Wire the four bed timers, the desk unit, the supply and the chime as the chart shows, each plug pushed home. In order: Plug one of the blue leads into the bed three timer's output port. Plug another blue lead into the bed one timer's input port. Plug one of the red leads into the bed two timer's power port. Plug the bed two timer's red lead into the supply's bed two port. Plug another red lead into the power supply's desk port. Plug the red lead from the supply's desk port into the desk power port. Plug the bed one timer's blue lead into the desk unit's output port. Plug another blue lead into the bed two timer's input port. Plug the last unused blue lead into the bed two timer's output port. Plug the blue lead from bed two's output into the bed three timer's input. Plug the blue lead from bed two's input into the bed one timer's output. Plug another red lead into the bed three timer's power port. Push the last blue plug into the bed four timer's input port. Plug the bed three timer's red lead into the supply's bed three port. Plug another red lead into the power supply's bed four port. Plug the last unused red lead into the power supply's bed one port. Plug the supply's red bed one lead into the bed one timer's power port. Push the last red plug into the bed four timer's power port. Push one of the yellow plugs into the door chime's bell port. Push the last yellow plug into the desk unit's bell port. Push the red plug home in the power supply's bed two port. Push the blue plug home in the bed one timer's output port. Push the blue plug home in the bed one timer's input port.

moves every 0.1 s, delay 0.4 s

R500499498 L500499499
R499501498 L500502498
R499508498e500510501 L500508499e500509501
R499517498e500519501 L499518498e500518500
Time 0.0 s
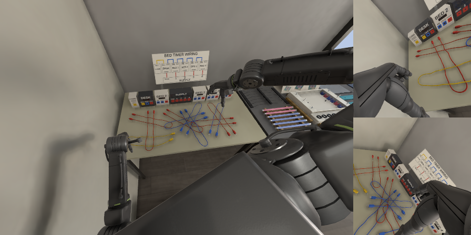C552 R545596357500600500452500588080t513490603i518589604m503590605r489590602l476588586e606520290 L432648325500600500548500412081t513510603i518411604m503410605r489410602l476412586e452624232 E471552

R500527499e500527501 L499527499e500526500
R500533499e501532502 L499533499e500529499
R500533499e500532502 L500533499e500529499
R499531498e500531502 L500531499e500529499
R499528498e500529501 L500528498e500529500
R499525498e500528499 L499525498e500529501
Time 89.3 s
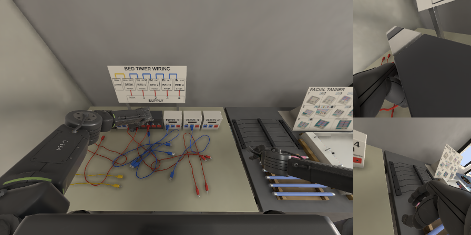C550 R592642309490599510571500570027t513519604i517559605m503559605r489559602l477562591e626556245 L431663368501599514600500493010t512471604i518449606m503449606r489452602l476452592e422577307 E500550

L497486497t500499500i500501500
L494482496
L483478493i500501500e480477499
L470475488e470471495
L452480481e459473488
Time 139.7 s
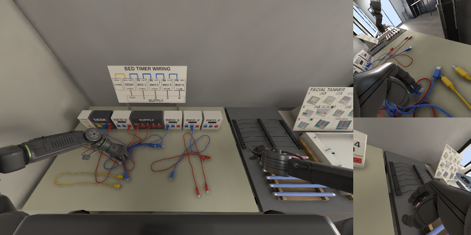C550 R593642309491599510571500570027t513519604i517559605m503559605r489559602l477562591e626556245 L422659311499599486400500508011t510472604i518450606m502449606r489457602l476456592e377570269 E500550

L528497515498455508500t505471487i498519491e506496514
L528498515500454502500i498517493e504499509
L527498514504454495500t506471487i496512496r501503498
L525499513509455491500t508471487i493503499m501513494
L524499511513457489500i494509497
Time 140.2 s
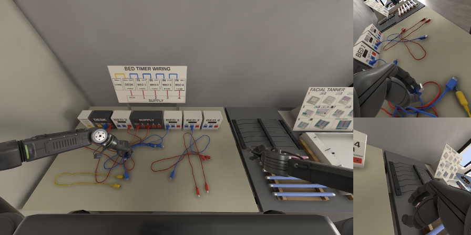C550 R593642309491599510571500570027t513519604i517559605m503559605r489559602l477562591e626556245 L429656315484597479407478469010t509473604i519450606m502449606r489457603l476456592e377565272 E500550

L521501509515463489500t506475489i494518493m502514493r501503499
L516507506514471490500t503477490i495524490r500501500
L510517504511480493500t501478490i496526489r500499501
L505530502r499496502
L502537500t502475488i495520492
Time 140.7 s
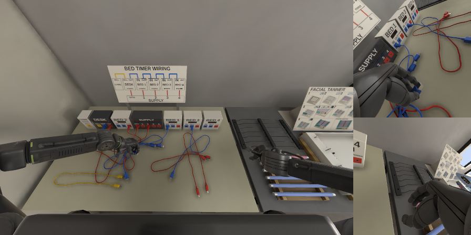C550 R593642309491599510571500570027t513519604i517559605m503559605r489559602l477562591e626556244 L440655320501598480441484421010t512469604i521445607m501448607r489459601l476456592e377568272 E500550

L500535499i496519493r499495502
L500527499i495521491
Lt502477490i494517493r500498501
L499507499t501483494i496516494m501511495
Li499519492
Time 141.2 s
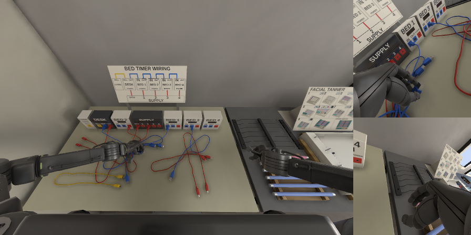C550 R593642309491599510571500570027t513519604i517559605m503559605r489559602l477562591e626556245 L445663323513599494464500407010t512470604i521447607m502449606r489461601l476456592e379578268 E500550

Lt501478491i499520492
Lt502473489i497518493
Lt503471487i497514495
Lt502483494i499508497m500505498
Lt500499500i501501499m500501500r500501500
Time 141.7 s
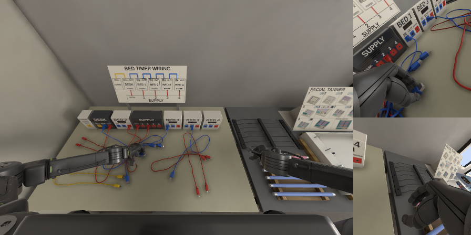C550 R592642309491599510571500570027t513519604i517559605m503559605r489559602l477562591e626556245 L445669323513599495464500407011t512473605i520450606m503450606r489458602l476456592e381583268 E500550

Lt500502500i500500499m500499500r500499500l500499500
Lt500502500i500499500m500499500r500498500l500498500
L500500499t500502500i500498500m500498500r500496500l500497500
Lt500502500i501498500m500497500r500496500l500496500
Lt500506499i500492499m500492499r500490500l500492500
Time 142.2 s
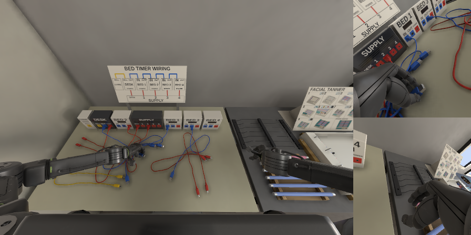C550 R592642309491599510571500570027t513519604i517559605m503559605r489559602l477562591e626556245 L445670323513599495464500407012t511474605i520450606m503450606r489458603l476456592e381583268 E500550

Lt501505499i499492499r500487500l500489500
Lt501503499i498494500m501495500
Lt501500500i498498500r500492500l500492500
Li498500500
hold
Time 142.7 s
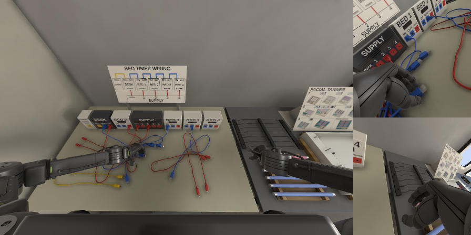C550 R592642309491599510571500570027t513519604i517559605m503559605r489559602l477562591e626556245 L445670323513599495464500407020t511479605i521447606m503446605r489453602l476451592e381583268 E500550

hold
hold
L499500498500497500500
L497501496500494500500
L496502495500491500500
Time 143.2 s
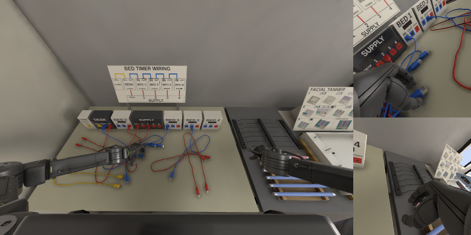C550 R592642309491599510571500570027t513519604i517559605m503559605r489559602l477562591e626556245 L445670323513599495464500407028t512481605i518441605m504441605r489440602l476440592e381583268 E500550

L496503495501490500500
L497502496
hold
L499500498500498500500
hold
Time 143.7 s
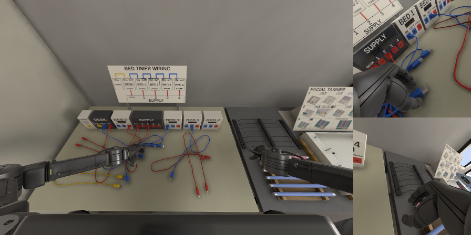C550 R592642309491599510571500570027t513519604i517559605m503559605r489559602l477562591e626556245 L444670322514599495470500405028t512481605i518441605m504441605r489440602l476439592e381584266 E500550

hold
hold
hold
hold
hold
L500501499
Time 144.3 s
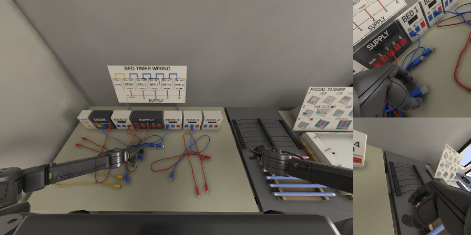C550 R592642309491599510571500570027t513519604i517559605m503559605r489559602l477562591e626556245 L444671321514599497475500403028t512481605i518441605m504441605r489440602l476439592e381585264 E500550

hold
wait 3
Lt501494500i500504500m500505500r500506500l501506500
hold
Lt500494500i500504500m500505500r500506500
Lt500495500i500504500m500505500r500506500l500505500
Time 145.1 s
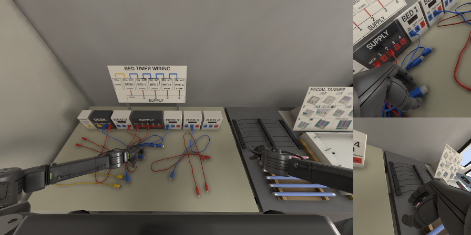C550 R592642309491599510571500570027t513519604i517559605m503559605r489559602l477562591e626556245 L444671321514599497475500403028t512481605i518441605m504441605r489440602l476439592e381585264 E500550

Lt500495500i500504500m500505500r500506500l500505500
Lt500495500i500504500m500505500r500506500
Lt500498499i500501500m500501499l500504500
Lt501487495i500505498m500503498
Lt502476490i499510496m500505497
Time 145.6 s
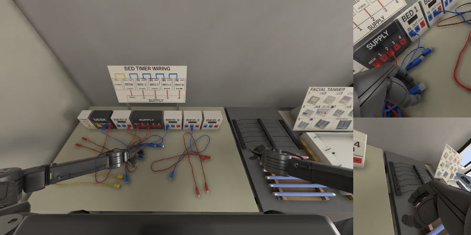C550 R592642309491599510571500570027t513519604i517559605m503559605r489559602l477562591e626556245 L444671321514599497475500403015t513475605i518446605m504448606r489448603l477447592e381585264 E500550

Lt503470486i499515494m500508496
Lt503473487m500509496
Lt503474488m501510496
Li500516494m501510496
hold
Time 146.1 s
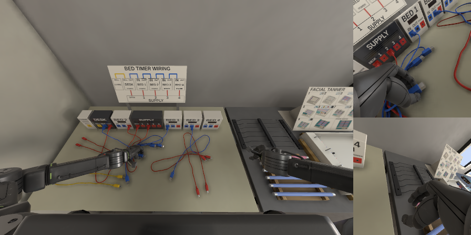C550 R592642309491599510571500570027t513519604i517559605m503559605r489559602l477562591e626556245 L444671321514599497475500403011t513471604i518447605m503448605r489453602l477452592e381585264 E500550

hold
hold
L500495499
L500489499
L497478501500498500500
L494467503500494500500
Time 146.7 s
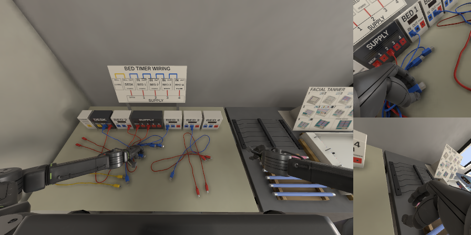C550 R593642309491599510571500570027t513519604i517559605m503559605r489559602l477562591e626556245 L444671321514599497475500403010t513471604i519447605m504448605r489453603l477452592e381585264 E500550

L485464509500485500500
L476467515500475500500r501502499e492484497
L466476522500464500500r501505498
L459486526500457500500
L456493529500452500500
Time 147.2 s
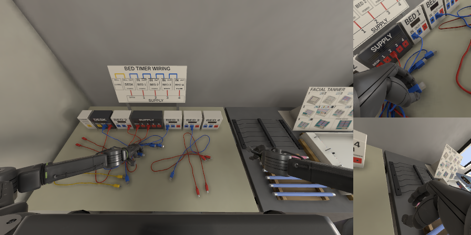C550 R592642309491599510571500570027t513519604i517559605m503559605r489559602l477562591e626556245 L443666322514599497477500403010t513471604i519447605m504448606r489452603l477452592e379582264 E500550

L454497530500450501500
L453499531500449501500i498516494r500502499
L453500531501449501500e514513518
L453500531501449501500
L453499531501449501500
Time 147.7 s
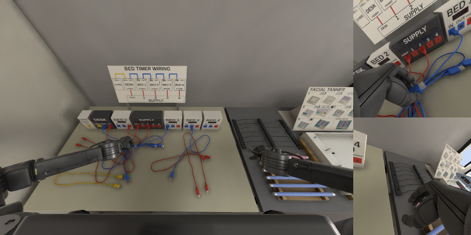C550 R592642309491599510571500570027t513519604i517559605m503559605r489559602l477562591e626556245 L431657330514599503523499403010t513471604i519447605m504449605r490454602l477452592e378579263 E500550

L454503530500451501500
L457508529500453501500e527513532
L463513524500459500500e527509533
L472515518500469501500e524507528
L482513512500480501500e519506520
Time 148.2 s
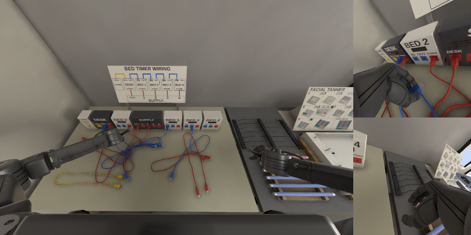C550 R593642309491599510571500570027t513519604i517559605m503559605r489559602l477562591e626556245 L413657343509599511579500439010t513471604i518447605m504449605r489454602l477452592e383584269 E500550

L491508506500489501500
L496504502
hold
hold
hold
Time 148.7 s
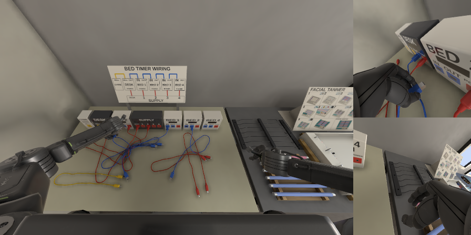C550 R592642308491599510571500570027t513519604i517559605m503559605r489559602l477562591e626556244 L399661353502599513599500486010t513471604i518447605m504449605r489454602l477452592e392588279 E500550

L500499497500497497500
L499499494500491493500e497496500
L498499488501482486500e492492497
L497500482502473480500e487486496
L496500478504467475500e482482491
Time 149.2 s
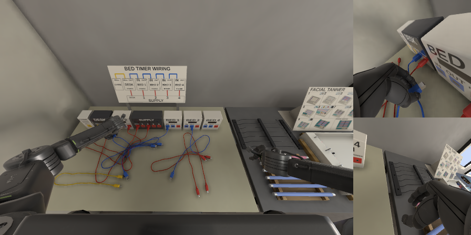C550 R592642309491599510571500570027t513519604i517559605m503559605r489559602l477562591e626556245 L398662353501599514600500490010t513471604i518447605m504449605r489454602l477452592e393589281 E500550

L497500476506465472500e479483485
L497500479507470472500
L497502483508477473500
L497510490508486478500
L498518494507493484500
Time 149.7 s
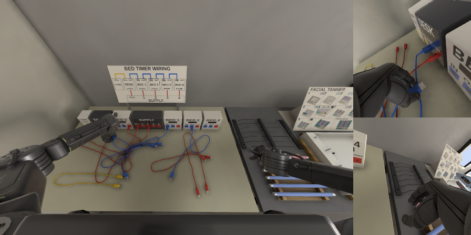C550 R592642309491599510571500570027t513519604i517559605m503559605r489559602l477562591e626556244 L398663348519596519596478519010t513471604i518447605m504449605r489454602l477452592e390585279 E500550

L499521497
L500520499t501475488m500510495
L500514499501500498500
hold
hold
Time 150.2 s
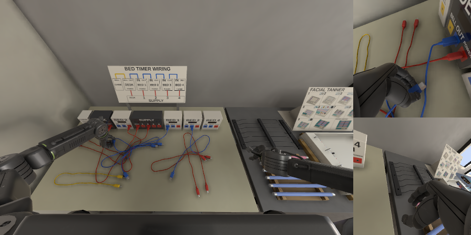C550 R593642309491599510571500570027t513519604i517559605m503559605r489559602l477562591e626556245 L398666344540585535577448537010t513471604i518447605m504449605r489454602l477452592e384583272 E500550

hold
hold
Lt501486495i499508497m500505498r500501500
Lt500499500i500500501m500501500r500500501
Lt500501500i500499500m500499500r500499500l500499500
Lt500501500i500498500m500498500r500498500l500498500
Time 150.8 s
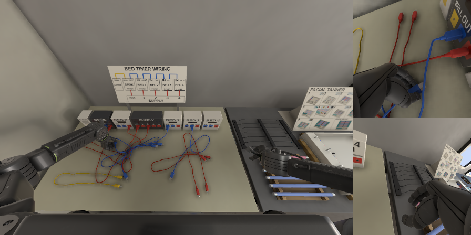C550 R593642309491599510571500570027t513519604i517559605m503559605r489559602l477562591e626556245 L398671344542583536575445537010t513471604i518448605m503449605r489455602l477452592e385585272 E500550

Lt500501499i500498499m500497500r500497499l500497500
L500500499t500502499i500497499m500496500r500496500l500496500
Lt500507500i500494500m500491500r500489500l501492500
Lt500508500m500490500r500489500l500492500
Lt500505501m500489501r500491500l500492500
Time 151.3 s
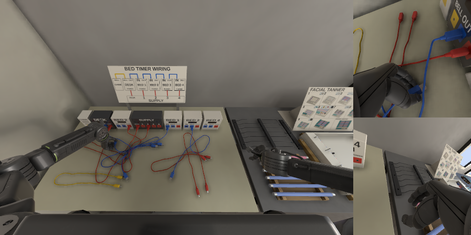C550 R592642309491599510571500570027t513519604i517559605m503559605r489559602l477562591e626556245 L398671344542583536575446537015t513474604i518446605m503449605r489453602l477450592e385585272 E500550

Li500496501m500490502
Lt500499500i499496500m500490502
Lt500499500i499496501
L498501499i499495501m500491502
L499500499m500491502
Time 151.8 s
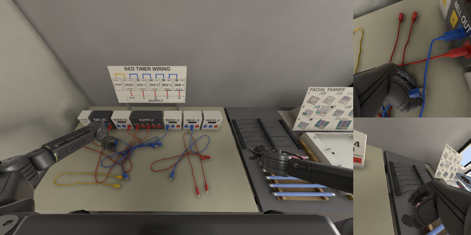C550 R592642309490599510571500570027t513519604i517559605m503559605r489559602l477562591e626556245 L398670344542583536575446537027t513482604i518442605m503444604r489442602l477440592e384585272 E500550

L499499499
L499498498m500492502
L499495498499500502500i501496500m500493503
L499492499497500506500
L501487500493500513500i501500500
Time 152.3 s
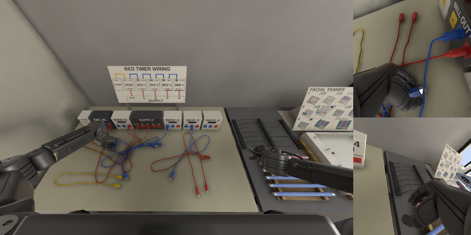C550 R592642309490599510571500570027t513519604i517559605m503559605r489559602l477562591e626556245 L398670344542583536575446537028t513481604i517440606m504440604r489440602l477439592e384585272 E500550

L503481501489500521500i500504500m500499500
L506478502487500526500i500505500m500506499e515489532
L507478502487501527500m500507498e518471547
L505479502488501526500e522456556
L500481501489500524500e526453554
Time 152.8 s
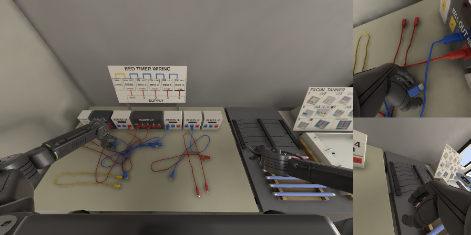C550 R593642309491599510571500570027t513519604i517559605m503559605r489559602l477562591e626556245 L398667344535588532579453539033t513481604i518436606m504433607r489440602l477439592e385584273 E500550

L496483500491499520500e529459548
L495487500493499515500e524471532
L495491500496499509500e516484519
Le508493508
hold
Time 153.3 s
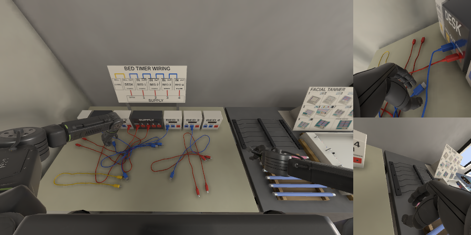C550 R592642309491599510571500570027t513519604i517559605m503559605r489559602l477562591e626556244 L399660344504598517590489543028t513481605i518441606m504440605r489440602l477439592e391574288 E500550

hold
hold
hold
hold
hold
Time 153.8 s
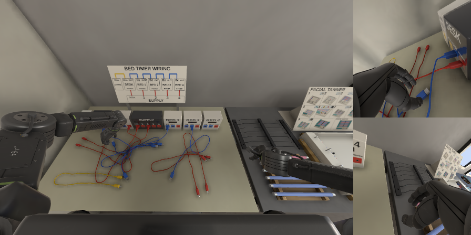C550 R592642308491599510571500570027t513519604i517559605m503559605r489559602l477562591e626556244 L398658344494599513590500544028t513481605i518441606m504440605r489440602l477439592e397567297 E500550

hold
Le503497503
hold
hold
hold
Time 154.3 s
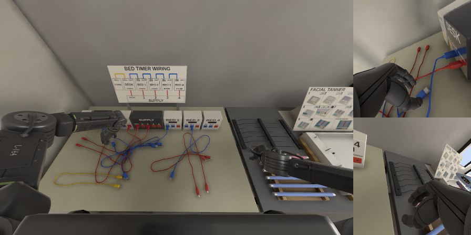C550 R592642308491599510571500570027t513519604i517559605m503559605r489559602l477562591e626556244 L398658344494599513590500544028t513481605i518441606m504440605r489440602l477439592e397567297 E500550

hold
hold
L500499495500502500500
L500500490500505500500
L500502482500509500500
L500505476500511500500
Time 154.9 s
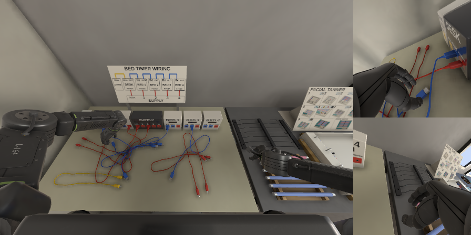C550 R592642308491599510571500570027t513519604i517559605m503559605r489559602l477562591e626556244 L398658344494599512590500544028t513481605i518441606m504440605r489440602l477439592e398566297 E500550

L500508476500509500500
L500510480500506500500
L499508487
hold
hold
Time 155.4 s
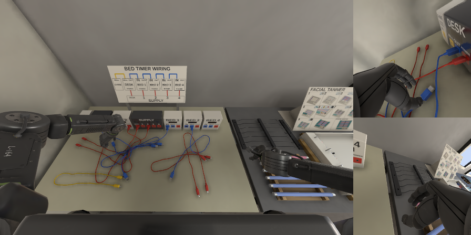C550 R592642308490599510571500570027t513519604i517559605m503559605r489559602l477562591e626556244 L398659339495599513593500536028t513481605i518441606m504440605r489440602l477439592e395565295 E500550

hold
hold
L498503505
L496506511
L495512516
L494517517500501500500e516512510
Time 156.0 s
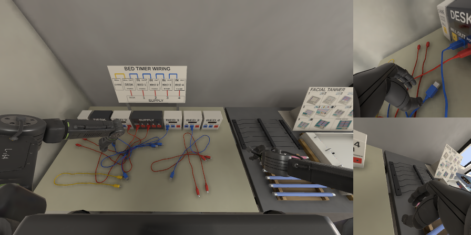C550 R592642309491599510571500570027t513519604i517559605m503559605r489559602l477562591e626556245 L398661335495599513595500532028t513481605i518441606m504440605r489440602l477439592e393566293 E500550

L495520513e516514509
L497521508e515514507
L498517503
L499513501
L499508500
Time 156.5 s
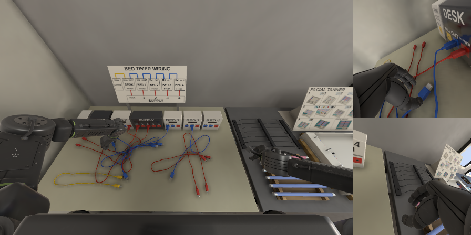C550 R592642309491599510571500570027t513519604i517559605m503559605r489559602l477562591e626556245 L396665340495599513595500532028t513481605i518441606m504440605r489440602l477439592e396568295 E500550

hold
hold
hold
hold
Lt500495500i500506500m500505500r500504500l500505500
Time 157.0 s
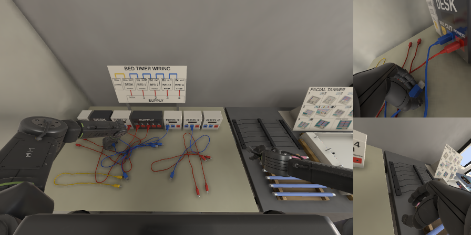C550 R592642308491599510571500570027t513519604i517559605m503559605r489559602l477562591e626556244 L396671342495599513595500531028t513481605i518441606m504440605r489440602l477439592e400573297 E500550

hold
Li500507500m500505500r500504500l500505500
Lt500496500i500507500m500505500r500504500l500505500
Lt500496500i500507500m500505500r500504500l500505500
Lt500501500i500502499m500505500r500504500l500505500
Lt500501500m500505500r500504500l500505500
Lm500505500r500504500l500505500
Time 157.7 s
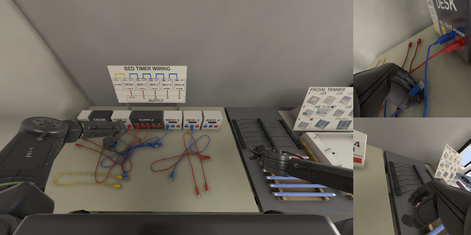C550 R592642308491599510571500570027t513519604i517559605m503559605r489559602l477562591e626556244 L396671342495599513595500531018t513476605i518446606m504445605r489444602l477444592e400573297 E500550

Lm500505500r500504500l500505500
Lt500492498i500503499m500501499r500506500
Lt501480494i499508498m500503498
L500500499t503471488i499513495m500506496
Lt503471488i499515494m500508496
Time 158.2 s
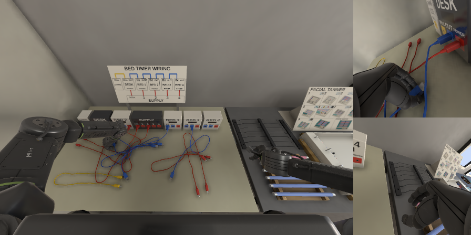C550 R592642308491599510571500570027t513519604i517559605m503559605r489559602l477562591e626556244 L396671342495599513595500531015t513478605i518449605m504452606r489450602l476451592e400573297 E500550

Li499517493m501510495r500501500l500501500
Lm501511495
hold
hold
hold
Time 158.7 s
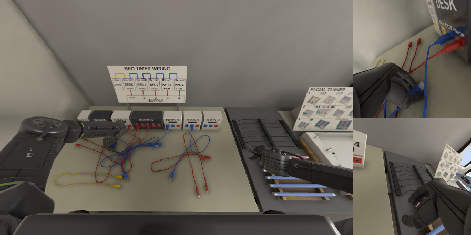C550 R592642308491599510571500570027t513519604i517559605m503559605r489559602l477562591e626556244 L396671342495599513595500531010t513473604i518449605m503451606r489456602l476454592e400573297 E500550

L500496499
L500490499
L500480502501503499500
L501471507501507499500
L502470515500516500500
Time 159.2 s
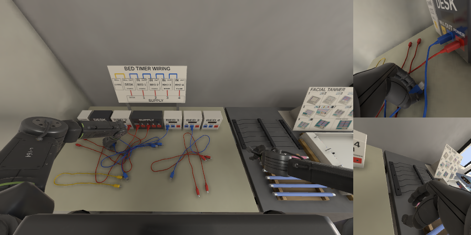C550 R592642308491599510571500570027t513519604i517559605m503559605r489559602l477562591e626556244 L396671342495599513595500531010t513473604i517450605m503451606r489456602l476455592e400573297 E500550

L504478525500527500500
L505489529500531500500
L505498527500529500500e500502499
L503501520500521500500e500507498
hold
